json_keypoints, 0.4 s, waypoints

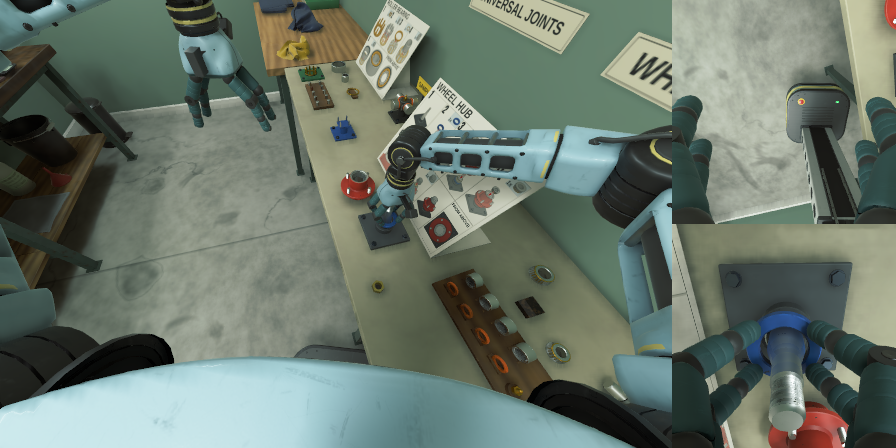R 494 -101 71, 0 0 -100, -34 94 0, 32, tips 19 -24 131, 19 24 131, -19 25 131, -19 -25 131. L 516 242 323, 0 0 -100, 0 -100 0, 112, tips 19 66 131, 19 -66 131, -19 -66 131, -19 66 131. Base. Head 6 57. Camera 125 7 572, 55 5 -84, 10 -100 0
{"right": {"points": [494.5, -100.4, 190.7, 503.2, -125.0, 70.8, 485.7, -76.5, 70.7], "thumb": [19.2, -23.6, 130.6], "index": [18.6, 24.1, 130.8], "middle": [-18.6, 24.9, 130.9], "ring": [-18.6, -24.9, 131.0]}, "left": {"points": [516.0, 242.2, 442.9, 515.8, 176.3, 322.9, 515.7, 308.0, 322.9], "thumb": [18.6, 66.1, 131.0], "index": [18.6, -66.1, 131.0], "middle": [-18.6, -66.1, 131.0], "ring": [-18.6, 66.1, 131.0]}, "base": [0.0, 0.0, 0.000], "head": [0.096, 0.987]}

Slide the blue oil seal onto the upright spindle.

{"right": {"points": [493.6, -100.7, 169.3, 500.1, -118.0, 49.3, 487.7, -83.7, 49.2], "thumb": [18.2, -11.3, 126.7], "index": [18.6, 5.5, 124.3], "middle": [-18.6, 5.3, 124.4], "ring": [-18.6, -5.5, 124.5]}, "left": {"points": [515.7, 241.8, 443.0, 515.6, 176.0, 323.0, 515.5, 307.7, 323.0]}, "base": [0.2, -0.2, 0.001]}
